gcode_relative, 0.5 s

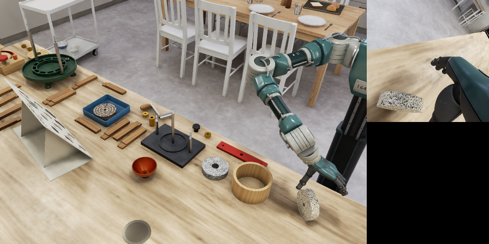R 497 17 148, 10 8 -99, -54 84 1, 96, tips -4 -23 115, 23 120 117, 4 121 122, -14 119 117, -33 115 94. Base. Camera 1375 120 1020, -61 -49 -63, -63 77 2

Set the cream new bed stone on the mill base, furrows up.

G91 G1 X-17.1 Y13.6 Z-20.9 A7.5 B-11.8 C-22.0 S96.0
